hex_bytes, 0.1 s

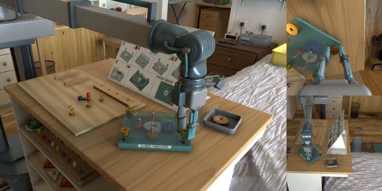R 121 369 538, 0 100 0, 51 0 -86, 25. Base. Camera 430, 1 44 90, 100 -2 0

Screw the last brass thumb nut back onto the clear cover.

7FD7FD8027FF7FD8155FF800800800
